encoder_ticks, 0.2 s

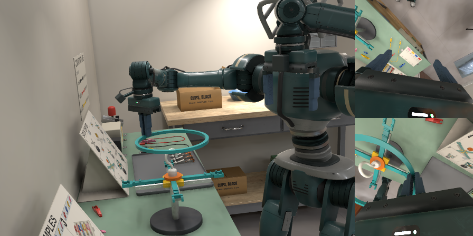R joints 88 56 -73 96 -90 106 31, 474 -309 1116, -1 -1 -100, 15 -99 1, 8. L joints 131 46 -104 93 -61 105 -132, 433 238 1272, 0 0 -100, 0 100 0, 110. Torso joints 471. Base. Camera 1218 805 1476, -60 -76 -23, -77 63 -7
3050,2687,1213,3136,1029,3251,2400,8,3541,2571,867,3107,1356,3240,541,110,471,0,0,2048

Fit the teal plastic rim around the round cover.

3011,2629,1184,3104,991,3187,2417,0,3542,2570,868,3107,1358,3241,543,110,471,0,0,2048
